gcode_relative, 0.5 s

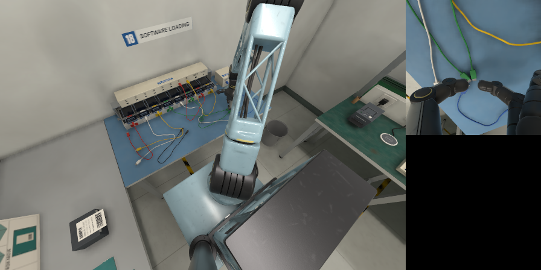R 499 -416 860, 7 -4 -100, 85 -52 8, 17, tips 0 -22 158, 30 124 157, 0 19 160, -30 125 157. Base. Camera -5 163 1631, 44 -31 -85, -57 -82 0

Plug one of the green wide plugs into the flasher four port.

G91 G1 X9.3 Y13.6 Z-40.2 A0.0 B0.0 C0.0 S17.0
